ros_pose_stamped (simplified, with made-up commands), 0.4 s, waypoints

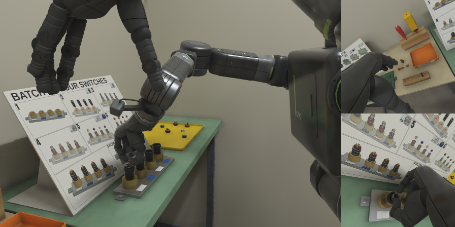R 517 47 69, 0 0 -100, 80 -60 0, 5, tips 18 32 107, 18 59 108, 6 45 63, -10 43 56, -22 42 51. L 439 371 311, 0 0 -100, -100 0 0, 96, tips 15 12 123, 21 -106 124, 4 -106 125, -13 -107 122, -28 -104 102. Base. Camera 325 672 343, 13 -97 -22, -99 -13 -2
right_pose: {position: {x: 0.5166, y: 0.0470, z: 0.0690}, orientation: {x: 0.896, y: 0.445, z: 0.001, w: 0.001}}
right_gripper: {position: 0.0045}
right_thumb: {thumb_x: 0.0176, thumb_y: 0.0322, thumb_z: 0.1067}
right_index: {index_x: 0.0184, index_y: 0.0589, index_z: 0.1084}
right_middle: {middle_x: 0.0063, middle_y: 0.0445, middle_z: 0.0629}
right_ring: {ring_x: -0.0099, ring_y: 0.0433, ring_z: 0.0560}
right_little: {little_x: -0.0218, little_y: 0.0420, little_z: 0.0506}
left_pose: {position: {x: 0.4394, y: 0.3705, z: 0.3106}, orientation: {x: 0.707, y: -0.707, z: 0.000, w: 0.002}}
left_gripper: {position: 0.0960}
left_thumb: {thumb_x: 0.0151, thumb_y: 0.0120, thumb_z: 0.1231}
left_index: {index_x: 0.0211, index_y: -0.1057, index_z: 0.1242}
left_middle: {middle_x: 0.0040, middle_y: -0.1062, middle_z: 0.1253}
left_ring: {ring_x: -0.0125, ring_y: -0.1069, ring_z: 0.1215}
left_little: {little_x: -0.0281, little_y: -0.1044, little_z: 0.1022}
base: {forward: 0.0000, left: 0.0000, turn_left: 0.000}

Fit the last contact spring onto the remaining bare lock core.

right_pose: {position: {x: 0.5166, y: 0.0468, z: 0.0598}, orientation: {x: 0.896, y: 0.445, z: 0.001, w: 0.001}}
right_gripper: {position: 0.0000}
right_thumb: {thumb_x: 0.0178, thumb_y: 0.0347, thumb_z: 0.1048}
right_index: {index_x: 0.0194, index_y: 0.0535, index_z: 0.1061}
right_middle: {middle_x: 0.0063, middle_y: 0.0446, middle_z: 0.0628}
right_ring: {ring_x: -0.0101, ring_y: 0.0427, ring_z: 0.0558}
right_little: {little_x: -0.0212, little_y: 0.0416, little_z: 0.0509}
left_pose: {position: {x: 0.4392, y: 0.3707, z: 0.3106}, orientation: {x: 0.707, y: -0.707, z: 0.000, w: 0.001}}
base: {forward: 0.0002, left: 0.0002, turn_left: 0.001}
